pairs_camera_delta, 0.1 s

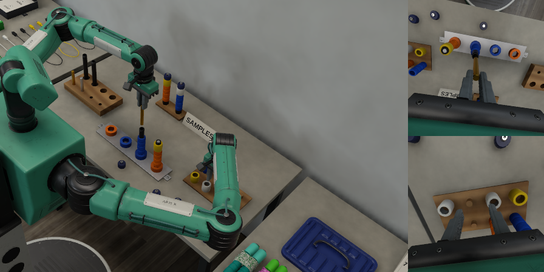R 41 170 1786, -12 69 71, -76 -53 39, 46. L -225 -115 1759, -12 70 71, -75 -53 40, 12. Base. Camera 1477, 12 -70 -71

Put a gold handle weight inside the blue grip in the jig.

R: position x=+39 y=+37 z=+0 rotation rx=+0.0 ry=+0.6 rz=+0.0 grip=+1 | L: position x=+2 y=+3 z=-1 rotation rx=-0.1 ry=+0.1 rz=-0.1 grip=-5 | base forward=+0 left=+0 turn_left=+0.0
